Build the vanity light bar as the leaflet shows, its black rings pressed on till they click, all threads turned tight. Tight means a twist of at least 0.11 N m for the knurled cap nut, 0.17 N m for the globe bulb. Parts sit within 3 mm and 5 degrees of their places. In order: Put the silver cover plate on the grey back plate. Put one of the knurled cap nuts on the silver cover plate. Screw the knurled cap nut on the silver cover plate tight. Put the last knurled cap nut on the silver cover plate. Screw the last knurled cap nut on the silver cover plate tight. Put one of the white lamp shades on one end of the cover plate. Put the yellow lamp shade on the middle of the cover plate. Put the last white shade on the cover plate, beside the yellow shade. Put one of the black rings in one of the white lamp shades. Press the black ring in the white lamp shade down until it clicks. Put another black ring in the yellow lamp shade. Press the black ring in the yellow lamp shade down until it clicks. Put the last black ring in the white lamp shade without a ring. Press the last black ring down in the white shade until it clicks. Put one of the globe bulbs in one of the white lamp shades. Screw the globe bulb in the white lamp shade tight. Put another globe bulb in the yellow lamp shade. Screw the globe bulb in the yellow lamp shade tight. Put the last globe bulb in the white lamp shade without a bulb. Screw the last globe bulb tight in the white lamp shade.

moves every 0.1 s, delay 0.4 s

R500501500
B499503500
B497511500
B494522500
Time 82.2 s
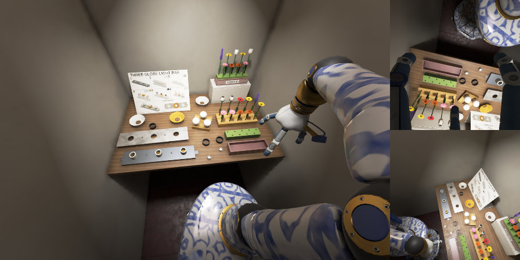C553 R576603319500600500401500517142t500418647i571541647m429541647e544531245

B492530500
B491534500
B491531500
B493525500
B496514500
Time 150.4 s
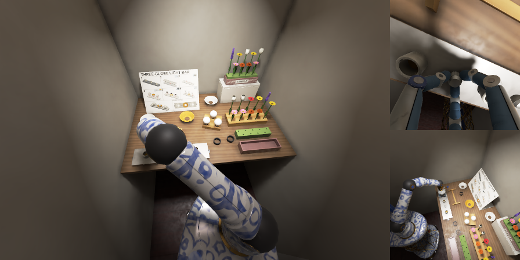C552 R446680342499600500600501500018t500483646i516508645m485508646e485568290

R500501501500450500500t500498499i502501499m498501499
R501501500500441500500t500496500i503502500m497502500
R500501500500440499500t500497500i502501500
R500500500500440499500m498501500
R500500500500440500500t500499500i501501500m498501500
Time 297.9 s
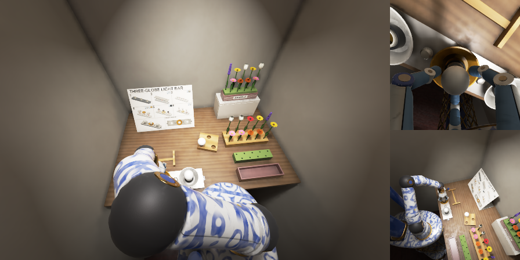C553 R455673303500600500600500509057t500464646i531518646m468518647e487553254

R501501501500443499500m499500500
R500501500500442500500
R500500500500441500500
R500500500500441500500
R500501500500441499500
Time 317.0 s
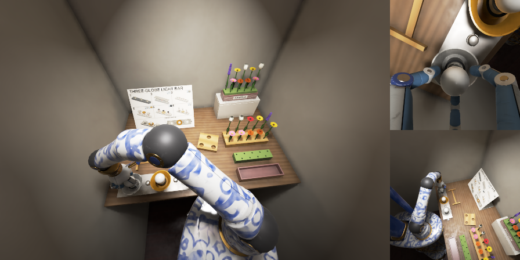C553 R418672298500600500530500404057t500463646i532519646m468519646e486565287

Rt500499500i500499500
R500501500500502500500t500503499i496498499m504498499
R500501499500506500500t500506498i492495498m509495498
R500501499500514501500t500510497i489494496m512493496
R500501499500532501500m510494497
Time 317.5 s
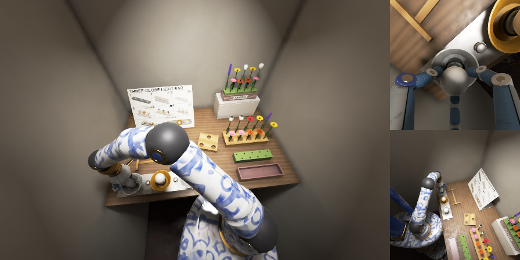C553 R419672299500600500543500410050t500468647i528516646m470517646e486565288

R500500500500549501500
R500500500500557500500m509494497
R500500500500559500500e493497481
R500500500500559501500
R500500500500559501500
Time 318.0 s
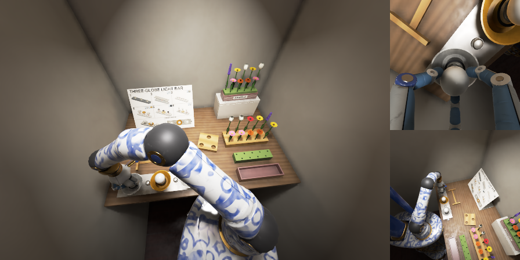C553 R419672298500600500512500401047t500468646i527515646m472516646e485564285

R500500500500559501500
R500500500500559500500
R500500500500559501500
R501500500500559501500e494500482
R501500500500559501500
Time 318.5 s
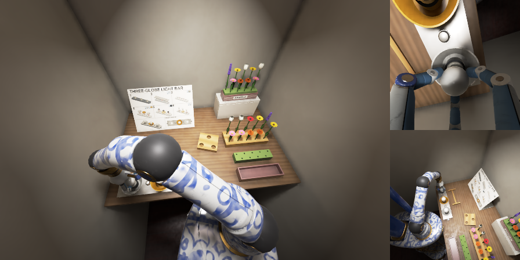C552 R419672298500600500427500432047t500468646i527515646m472516646e483563278

R500500500500559500500
R501500500500559500500t500508498m509492497
R501500500500559501500
R501500500500559501500
R501500500500559501500e494504482
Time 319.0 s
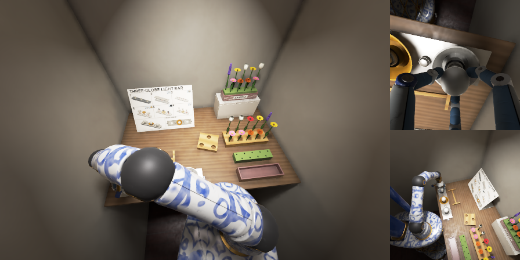C552 R419673298500600500405500531047t500469646i527516646m472517646e480563270

R501500500500559500500
R501500500500559500500
R501500500500559500500
R501500500500559501500
R501500500501559501500
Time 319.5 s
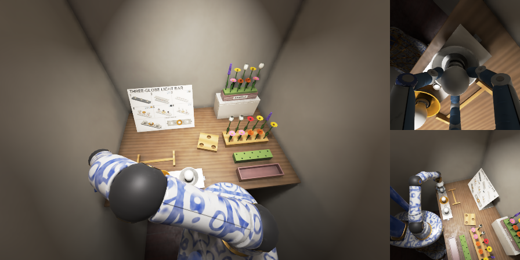C553 R418673298500600500480500598047t500469646i527516646m472516646e477565262

R501500499500557500500t500506498i491496497m507494497e494508482
R501500499500543500500t500502499i497499499m502498499
R501500499500526500500t500499500i500501500m499500500
R501500499500506500500t500499500i501501500m499501500
R500500500501487500500t500499500i501501500m498501500
